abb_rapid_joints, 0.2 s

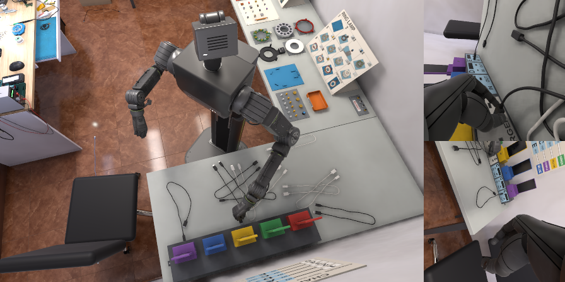R joints -32 31 13 138 50 -64 -60, 337 -254 968, 39 -18 -90, 43 90 0, 15, tips 13 20 104, 13 59 105, 5 36 62, -9 33 55, -18 33 50. L joints -29 28 9 101 39 -25 -62, 374 395 821, 39 45 -80, -76 65 0, 6, tips 13 -26 104, 13 -51 105, 6 -37 55, -9 -35 49, -18 -34 44. Torso joints 858. Base. Camera 532 347 2103, -30 -23 -93, -58 81 -1
T_ROB_R: MoveAbsJ [-32.1,31.0,12.8,137.7,49.5,-63.6,-60.0], vmax, fine, tool0;
T_ROB_R: g_MoveTo 15.3;
T_ROB_R: Set_thumb [12.7,20.0,104.1];
T_ROB_R: Set_index [13.0,59.5,105.3];
T_ROB_R: Set_middle [5.1,36.2,61.8];
T_ROB_R: Set_ring [-8.5,33.4,55.1];
T_ROB_R: Set_little [-18.1,33.1,50.2];
T_ROB_L: MoveAbsJ [-29.3,28.3,8.9,101.3,38.6,-24.8,-61.6], vmax, fine, tool0;
T_ROB_L: g_MoveTo 5.8;
T_ROB_L: Set_thumb [13.1,-25.7,104.1];
T_ROB_L: Set_index [13.1,-51.2,105.4];
T_ROB_L: Set_middle [5.6,-37.1,54.7];
T_ROB_L: Set_ring [-8.8,-35.0,48.7];
T_ROB_L: Set_little [-18.5,-34.2,44.2];
Set_torso [857.7];
Set_base [0.0,0.0,0.0];

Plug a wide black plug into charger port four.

T_ROB_R: g_MoveTo 15.4;
T_ROB_R: Set_thumb [12.9,19.9,104.1];
T_ROB_R: Set_index [12.9,59.1,105.3];
T_ROB_R: Set_middle [5.1,36.3,61.4];
T_ROB_R: Set_ring [-8.6,33.4,55.1];
T_ROB_R: Set_little [-17.9,33.1,50.4];
T_ROB_L: MoveAbsJ [-28.4,29.0,8.5,100.4,39.2,-24.7,-61.7], vmax, fine, tool0;
T_ROB_L: g_MoveTo 0.0;
T_ROB_L: Set_thumb [14.0,-32.5,102.4];
T_ROB_L: Set_index [14.0,-44.9,103.5];
T_ROB_L: Set_middle [5.6,-37.1,54.9];
T_ROB_L: Set_ring [-8.9,-35.0,48.7];
T_ROB_L: Set_little [-17.5,-34.2,43.7];
